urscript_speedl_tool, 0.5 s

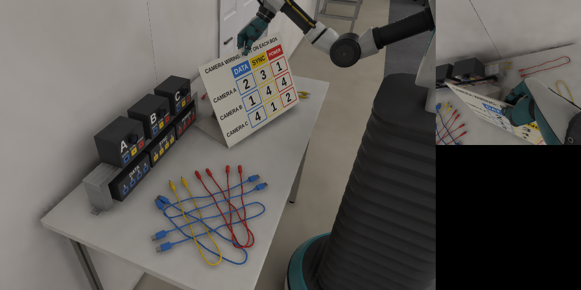R 99 460 1132, -16 66 -73, -63 50 59, 0, tips 16 37 123, 21 49 124, 5 49 123, -13 48 122, -27 48 109. Base. Camera 722, 0 62 79, 100 -1 0

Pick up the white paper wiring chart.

speedl(in_tool([0.029, -0.026, -0.033, 0.00, 0.00, 0.00]), a=5)
rq_move(255)
set_thumb([0.000, 0.000, 0.000])
set_index([0.000, 0.000, 0.000])
set_middle([0.000, 0.000, 0.000])
set_ring([0.000, 0.000, 0.000])
set_little([0.000, 0.000, 0.000])
set_base([0.000, 0.000, 0.000])
